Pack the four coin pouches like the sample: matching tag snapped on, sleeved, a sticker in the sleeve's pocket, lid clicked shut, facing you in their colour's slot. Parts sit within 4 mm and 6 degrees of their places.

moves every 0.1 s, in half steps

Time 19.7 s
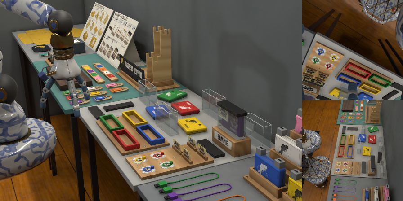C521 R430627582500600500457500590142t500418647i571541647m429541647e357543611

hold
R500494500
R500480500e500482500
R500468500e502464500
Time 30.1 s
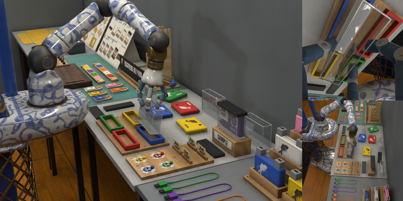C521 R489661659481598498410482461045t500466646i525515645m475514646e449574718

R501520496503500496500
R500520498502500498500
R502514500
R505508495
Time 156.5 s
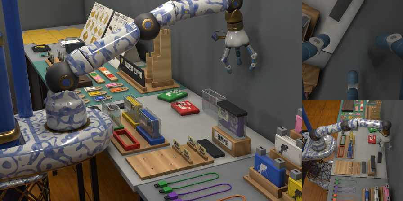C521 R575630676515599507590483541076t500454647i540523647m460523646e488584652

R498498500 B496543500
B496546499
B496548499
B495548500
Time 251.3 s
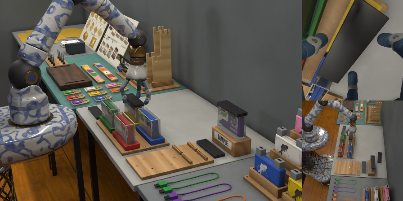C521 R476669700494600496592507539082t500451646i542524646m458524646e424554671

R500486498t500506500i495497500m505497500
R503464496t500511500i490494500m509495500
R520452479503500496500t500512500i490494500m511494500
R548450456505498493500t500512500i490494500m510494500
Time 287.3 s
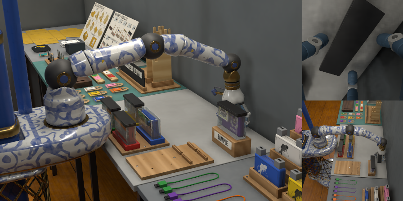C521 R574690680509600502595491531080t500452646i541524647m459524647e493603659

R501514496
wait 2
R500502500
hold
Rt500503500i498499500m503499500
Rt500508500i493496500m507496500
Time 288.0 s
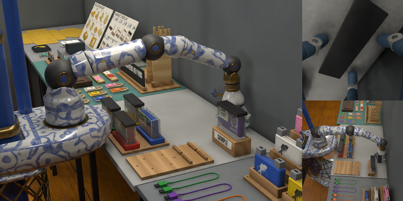C521 R574692680508600502595491530080t500452646i541524647m459524647e494605659

R500500502t500512500i490494500m510494500
R499500504t500512500i490494500m510494500
R497500504t500512500i489494500m511494500
Rt500502500i496498499m504498499
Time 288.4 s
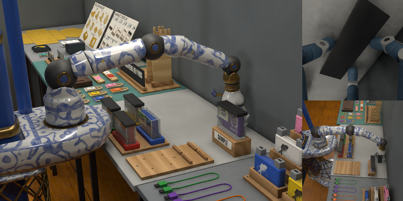C521 R574691680508600502595491530057t500463647i531519647m469519647e494604659

R498498502t500509497i488492495m512492495
R498478502t500516494i480487491m520487491
R500452502t500519493i479486490m521486490
R500420500t500522493i482486491m518486491
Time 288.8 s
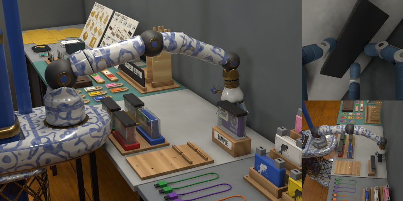C521 R573686681509600502595491530040t500465646i518517643m482517643e493600659

R500396500i487486493
R498382500m509486494
R492380499
R475386494
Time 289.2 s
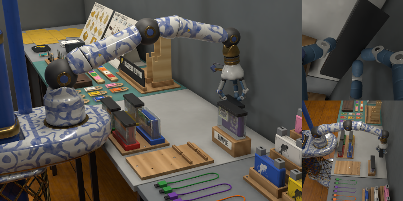C521 R573665680509600502595491530034t500465646i511517642m488516642e489588658

R453394490500498500500
R426414483500496498500
R403440477498496498500
R387464474498496498500
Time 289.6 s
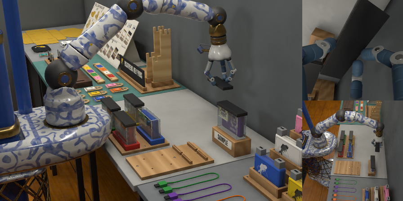C521 R560644677511599503594489532034t500465646i511517642m488516642e473563655

R383486473498496498500
R381502473498496498500
R381514471498498498500
R381522471498498500500
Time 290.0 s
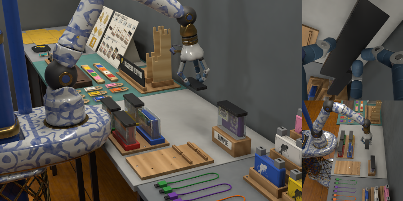C521 R535641672514599503593486535034t500465646i511517642m488516642e452545649

R381530473498496500500
R387536474498496498500
R389540474496496497500
R393544475
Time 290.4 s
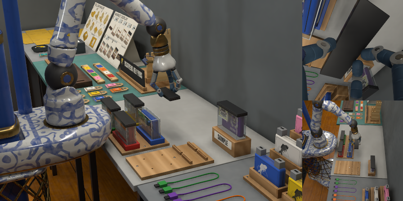C521 R506650665518598502591483538034t500465646i511517642m488516642e435538642

R404546477498498500500
R432540484
R457530490500498500500
R481518495
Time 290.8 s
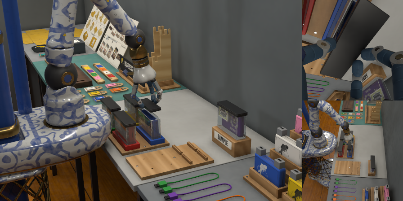C521 R490659661519598502590482539034t500465646i511517642m488516642e429536639

hold
R500500500
hold
R500500500
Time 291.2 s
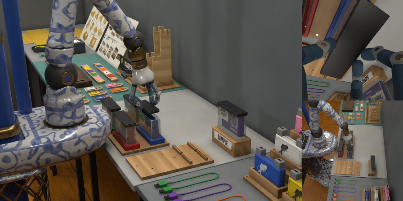C521 R489659661519598502590482539034t500465646i511517642m488516642e429536639

R498510500498500500500
R496518499
R498518500
R500514498
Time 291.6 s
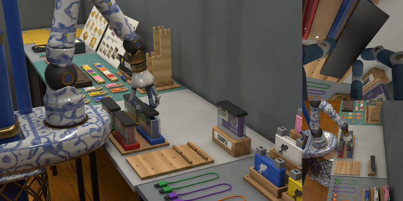C521 R489662661519598501590482539034t500465646i511517642m488516642e431537641

R507508497
R511502496500502502500
R511504498498502510500
R508508499499500520500
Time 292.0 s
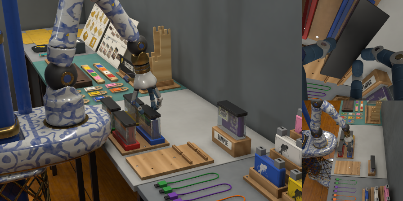C521 R491664660513599500591488539034t500465646i511516642m488516642e434538642

R508508501498500524500
R508508501498500522500
R506506501500500514500
R504506499
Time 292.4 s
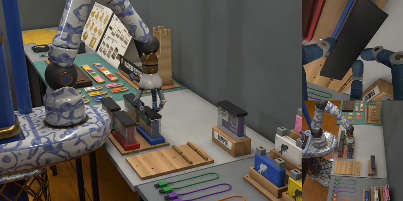C521 R492665660500600499592500539034t500465646i511516642m489516641e442540645

R503506496
R503508496
R502510498i495487496
R502512498
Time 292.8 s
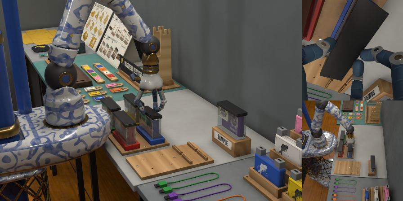C521 R492666660500600499592500539033t500464646i510516641m490516641e443541645

Ri496487495m504486496
hold
hold
R500508498t500512497i497494498m503495498
R500504498t500501500i500500501m500500501
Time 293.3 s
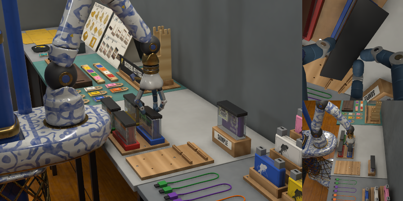C521 R492666660500600499592501539033t500464646i510516641m490516640e443541645

R500500498t500499500i501500500m499500500
R500498498t500498500i502500500m498500500
Rt500498500i503501500m497501500
Rt500497500m497501500
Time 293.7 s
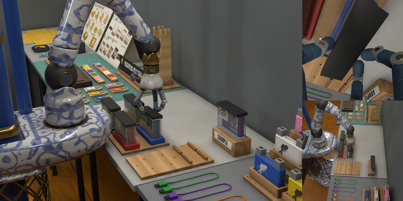C521 R492665660500600499592501539037t500462646i512517642m489517641e442541645

Rt500492500i515505503m484505504
Rt500489500i522506504m478505505
Ri521505504m479504505
R500496500t500497500i514502502m486502502
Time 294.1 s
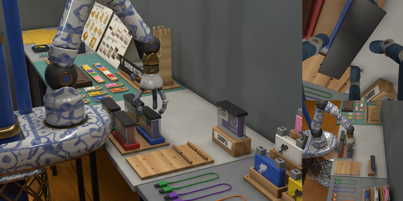C521 R492665660500600499592500539066t500452646i531522646m470522646e442540645

R500486500t500501500i508501501m492501501
R498478500t500503500
R487482494499500504500t500504500i502500500
R474490487496500510500i501500500
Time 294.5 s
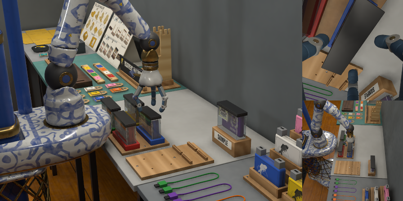C521 R491662659499600499592502539074t500454647i538523647m462523647e439539643

R470498485496500511500m499500500
R472506487496500511500
R481508493499500508500
R494510497
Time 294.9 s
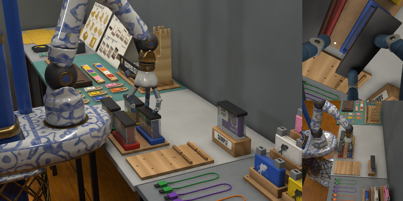C521 R485662657492600496592509539074t500455647i538523646m461523646e439539643

R498514500
R498518500500500502500
R498520500m499499502
R498524500
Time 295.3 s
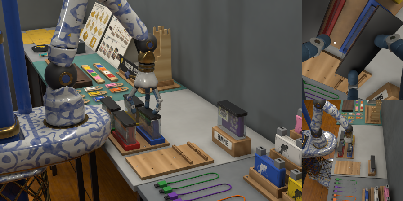C521 R486663657494600495592508539073t500455647i538523646m462523644e439539643

R496524499m498499504
R496524501
R496520501m497500505
R494514499i501501501
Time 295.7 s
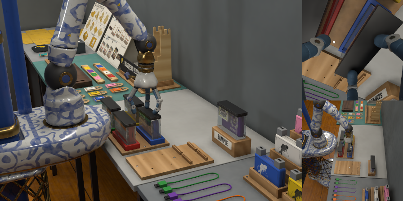C521 R486663657495600495592506539072t500455647i538522646m462521644e439539643

R494508499m497501506
R496504499m496501505
R498498500
R498494500
